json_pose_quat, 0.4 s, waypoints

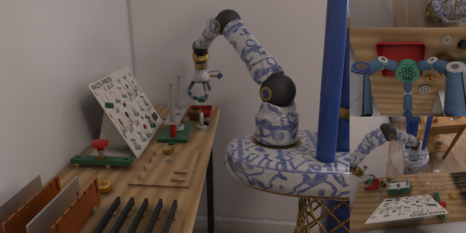R 350 -482 875, 0 0 -100, 53 85 0, 42, tips 0 -29 133, 25 14 132, -25 14 132. Base. Camera 207 1108 1273, 17 -94 -29, -99 -16 -5
{"arm": {"position": [0.350, -0.482, 0.875], "rotation": [0.000, -0.275, -0.962, -0.002], "gripper": 0.042, "thumb": [0.000, -0.029, 0.133], "index": [0.025, 0.014, 0.132], "middle": [-0.025, 0.014, 0.132]}, "base": [0.000, 0.000, 0.000]}

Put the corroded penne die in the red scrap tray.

{"arm": {"position": [0.357, -0.505, 0.874], "rotation": [-0.004, -0.275, -0.961, 0.002], "gripper": 0.027, "thumb": [0.000, -0.019, 0.129], "index": [0.012, 0.007, 0.125], "middle": [-0.011, 0.007, 0.124]}}
